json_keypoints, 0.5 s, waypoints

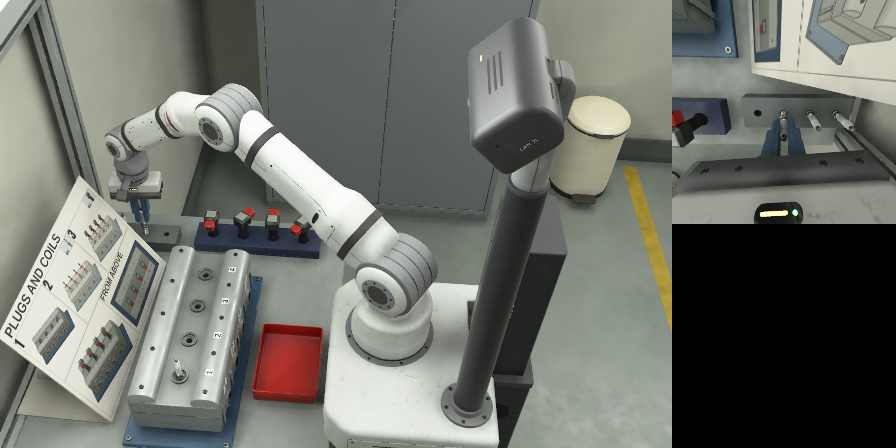R 636 -357 92, 1 0 -100, 99 11 1, 9. Base. Camera 131 856 1341, 3 -70 -71, -100 -7 2
{"arm": {"points": [634.7, -356.7, 211.6, 621.3, -358.2, 91.5, 649.8, -355.2, 91.7]}, "base": [0.0, 0.0, 0.000]}

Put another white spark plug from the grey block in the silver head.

{"arm": {"points": [588.7, -316.9, 304.5, 600.7, -334.4, 186.0, 618.7, -325.6, 188.3]}, "base": [0.1, 0.0, 0.000]}
